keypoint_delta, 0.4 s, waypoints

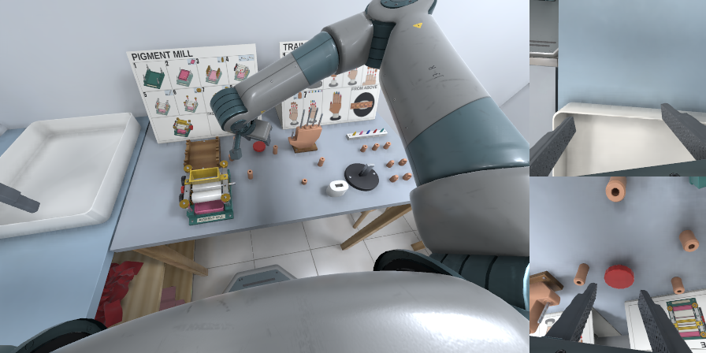R -21 439 471, 19 82 54, -94 -1 35, 62. L -574 353 142, 1 100 0, -92 1 -38, 128. Camera 500, 0 82 58, 100 0 0

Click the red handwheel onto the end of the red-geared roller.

R500536502502500498502501499 L500500500500500500500500500
